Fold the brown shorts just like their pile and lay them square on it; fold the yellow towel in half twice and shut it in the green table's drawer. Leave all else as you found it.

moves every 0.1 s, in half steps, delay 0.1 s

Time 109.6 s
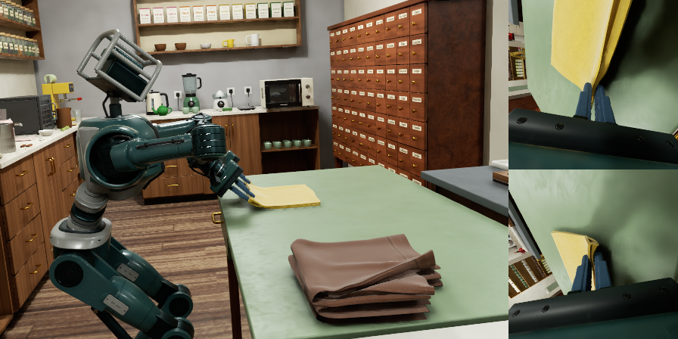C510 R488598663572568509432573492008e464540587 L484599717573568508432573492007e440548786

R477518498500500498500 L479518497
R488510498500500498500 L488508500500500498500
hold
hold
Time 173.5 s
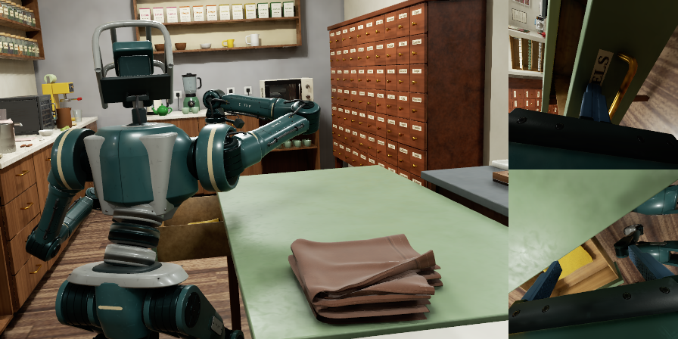C510 R463572674500600500474500403109e532533646 L396624720591541511461591488000e326619644

L537500506
L537500504
L537500504
L537500504
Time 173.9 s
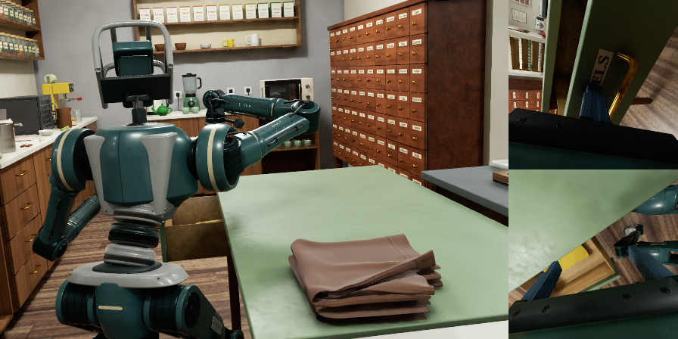C510 R463572674500600500474500403109e532533646 L404624721591541511461591488000e330620647

L537500504
L537500504
L537500504
L537500506
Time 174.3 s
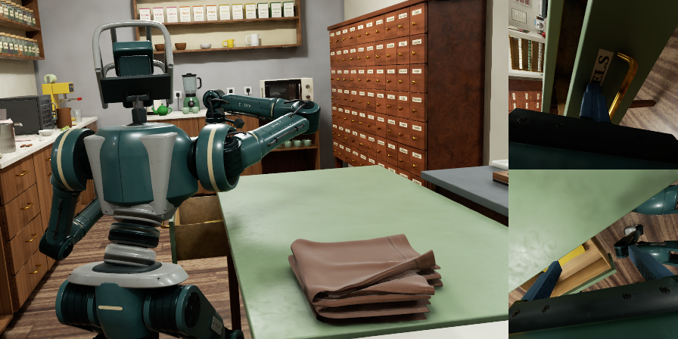C510 R463572674500600500474500403109e532533646 L412624722591541511460591488000e334621649

L537500506
L537500504
L537500504
L537500504
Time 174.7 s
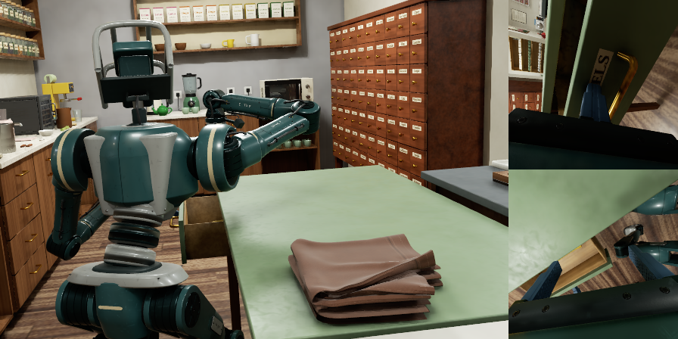C510 R463572674500600500474500403109e532533646 L420624723591541511460591488000e339622652

L537500504
L539500506e532504507
L537500506
L537498504
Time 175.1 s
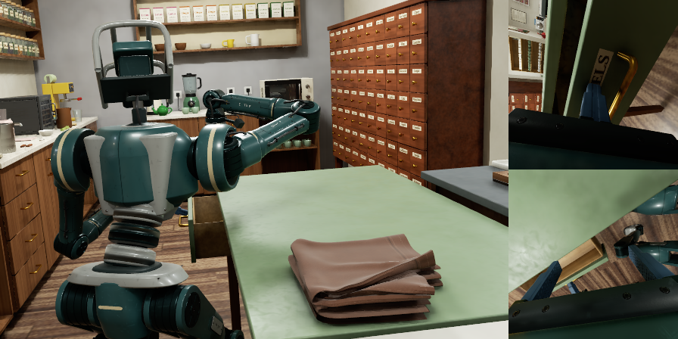C510 R463572674500600500474500403109e532533646 L428624724591541511460591489000e344622655

L537498504
L539498504
L539500504
L537500504
